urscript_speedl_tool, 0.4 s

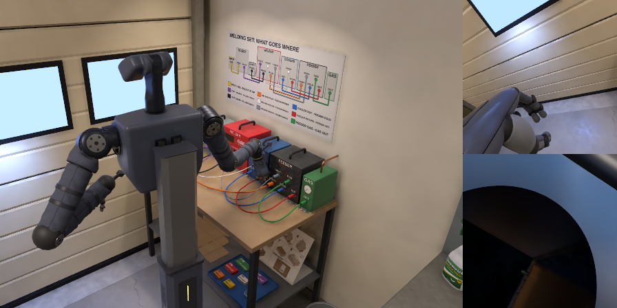R 198 1069 1880, -14 89 43, 58 42 -70, 9, tips 10 36 123, 24 60 125, 5 60 125, -10 43 56, -22 42 51. L -557 952 1375, 0 98 19, 88 9 -46, 23, tips 15 -28 124, 23 -66 125, 6 -66 125, -10 -40 66, -21 -39 59. Base. Camera 1938, 1 44 90, 100 -3 0

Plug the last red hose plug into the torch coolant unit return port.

speedl(in_tool([-0.010, 0.001, 0.004, 0.00, 0.00, 0.00]), a=5) # right
rq_move(255) # right
set_thumb([-0.003, -0.014, 0.009]) # right
set_index([0.000, 0.006, 0.004]) # right
set_middle([0.001, 0.005, 0.003]) # right
set_ring([0.000, 0.000, 0.000]) # right
set_little([0.000, 0.000, 0.000]) # right
speedl(in_tool([0.000, 0.000, 0.000, 0.00, 0.00, 0.00]), a=5) # left
rq_move(192) # left
set_thumb([0.000, 0.000, 0.000]) # left
set_index([0.000, 0.000, 0.000]) # left
set_middle([0.000, 0.000, 0.000]) # left
set_ring([0.000, 0.000, 0.000]) # left
set_little([0.000, 0.000, 0.000]) # left
set_base([0.000, 0.000, -0.002])
